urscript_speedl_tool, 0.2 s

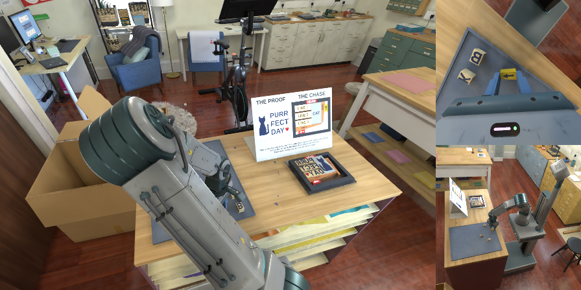R 11 674 397, 8 100 -6, -54 0 -84, 35. Base. Camera 719, 0 67 75, 100 0 0

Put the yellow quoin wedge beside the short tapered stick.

speedl(in_tool([0.011, -0.002, -0.090, 0.00, 0.00, 0.00]), a=5)
rq_move(255)
set_base([0.000, 0.000, 0.00])
